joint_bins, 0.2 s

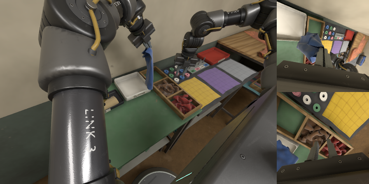R joints 124 52 -131 113 -70 13 11, 467 -401 146, 0 0 -100, -71 -71 0, 26. L joints 116 -17 -114 51 -33 41 3, 593 -233 312, 6 -60 -80, -10 -80 59, 3. Torso joints 753. Base. Camera 161 175 615, 52 -43 -74, -60 -80 5

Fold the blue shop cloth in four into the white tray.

128 128 128 128 128 128 128 60 134 136 139 156 121 114 136 12 128 128 128 128
